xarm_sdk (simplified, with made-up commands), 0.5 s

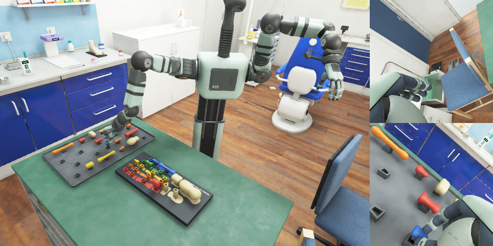R 289 -604 45, 16 -14 -98, -68 -73 0, 1, tips 12 30 104, 14 49 105, 6 37 53, -8 35 48. L 436 351 429, 0 0 -100, -100 0 0, 81, tips 13 10 103, 18 -89 104, 3 -89 105, -11 -90 102. Base. Camera 1260 -281 796, -84 7 -54, 5 100 5
right.set_servo_cartesian([289.3, -603.9, 45.1, -179.7, -12.2, -43.2])
right.set_gripper_position(9)
right.move_thumb(12.5, 29.5, 104.2)
right.move_index(13.7, 48.5, 105.1)
right.move_middle(5.7, 37.4, 53.5)
right.move_ring(-8.3, 34.8, 47.9)
left.set_servo_cartesian([435.8, 351.5, 428.6, 179.9, 0.0, -90.0])
left.set_gripper_position(850)
left.move_thumb(12.6, 10.3, 103.3)
left.move_index(17.7, -89.0, 104.3)
left.move_middle(3.4, -89.5, 105.3)
left.move_ring(-10.5, -90.1, 102.1)
base.move(0.0, 0.0, 0.0)

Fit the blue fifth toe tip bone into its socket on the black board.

right.set_servo_cartesian([308.1, -568.8, 86.0, -180.3, -12.8, -26.8])
right.set_gripper_position(0)
right.move_thumb(14.5, 39.5, 101.2)
right.move_index(14.7, 40.2, 102.0)
right.move_middle(5.6, 37.3, 53.7)
right.move_ring(-8.3, 35.8, 46.9)
left.set_servo_cartesian([435.5, 351.9, 428.6, 179.9, -0.1, -90.0])
